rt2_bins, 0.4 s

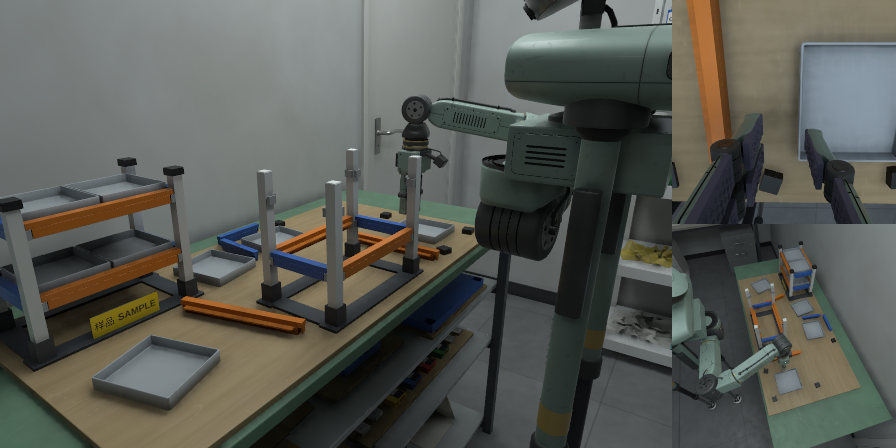R 568 -269 111, 1 1 -100, -1 -100 -1, 33. Base. Camera 1 809 461, 57 -76 -31, -80 -60 -1

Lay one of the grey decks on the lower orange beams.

0 132 117 102 126 130 128 184 128 128 128
